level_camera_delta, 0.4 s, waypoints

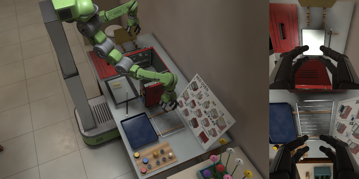R 165 1266 884, 3 99 -10, 93 1 38, 30, tips 18 -23 147, 18 23 147, -18 23 146, -18 -23 147. L -63 1168 1565, -3 100 6, 92 0 38, 29, tips 19 22 147, 18 -22 146, -18 -23 147, -18 22 147. Base. Camera 1442, -3 77 64, 100 5 0

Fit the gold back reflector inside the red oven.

R500500500500500500501t500500499i500500500m500499500r500500500 L443524658500500500501t500500500i500500500m500500500r500500500 B500500500
